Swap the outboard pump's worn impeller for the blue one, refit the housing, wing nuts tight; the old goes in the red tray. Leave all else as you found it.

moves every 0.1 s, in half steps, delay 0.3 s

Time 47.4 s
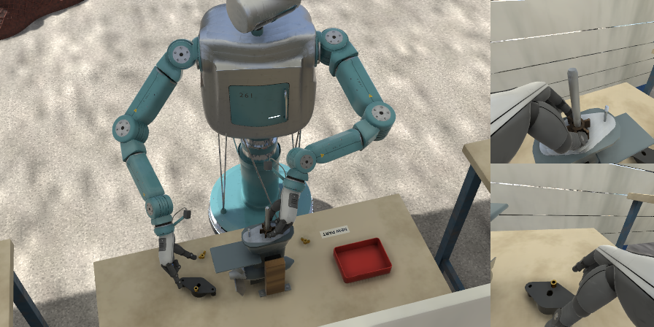C549 R437908499553582478461500408063t515492624i516596627m506543574e392847595 L503854499444582486476500597013t515475624i516437625m507456564e586818570

R435524565500524500500t500505499i500496500 L501420501
R446520551500518500500t500504500i500499500 L500420500
R465512533500512500500t500504501i500493500m500500499 L503418500
R486506514t500502500i500499500m501500500 L506418500500498500500
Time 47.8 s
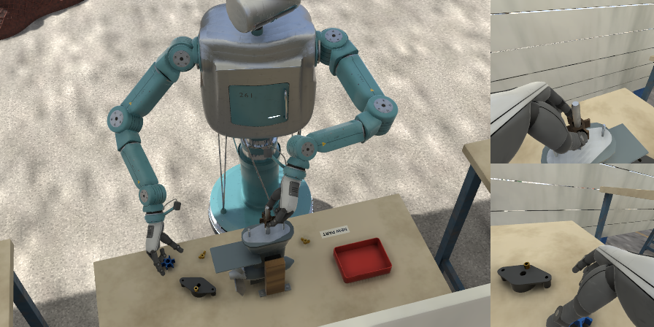C549 R422912512548582469446500416057t515497625i515594626m506543574e385850611 L503840499444582486476500597013t515475624i516437625m507456564e587810569

Rt500503500i500498500 L527430505500494500500
Rt500510500i500493501m500500497 L561450511500488500500e539470518
Rt500497500i500501500m499500500 L589482515500482500500e562486530
Rt500503500i500496500m499500500 L599518517500476500500
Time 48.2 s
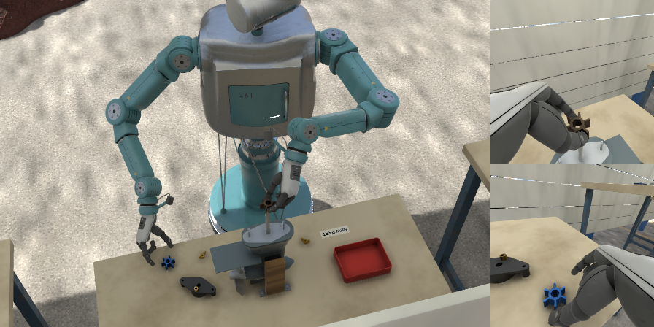C549 R414915519545582465438500422048t515503625i515589626m506543574e383851619 L505821500444582485475500597013t515475624i516437625m507456564e587800568

Rt500495499i500505499m500500502 L589554515500476500500
R500500500 L573578513501476499500
L562592513501478499500
Rt500499500 L558596511500478500500e533542529
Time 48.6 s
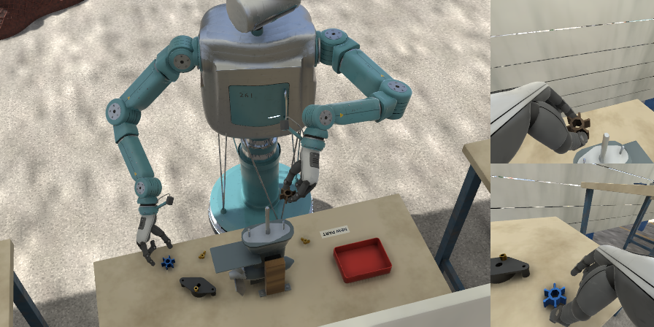C549 R414915519545582465438500421045t515505625i515587626m506543573e383851619 L520818502446582479464500593013t515475624i516437625m507456564e597799573

L556598510500478500500e528542529
L555598511500476500500e525540529
L556598513500476500500
L558598511501478499500
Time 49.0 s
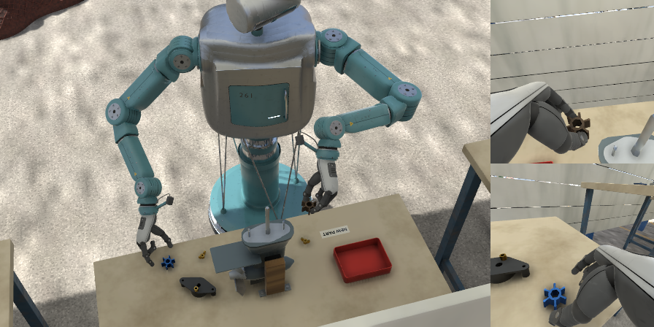C549 R414915519545582465438500421049t515503624i515590625m506543574e383851619 L534836504451582470449500586013t515475624i516437625m507456564e606808580

L556598510501478499500
L556596510500478500500e512538524
L556596510500476500500e509536524
L556596510500476500500t502494499m500499499e504536521
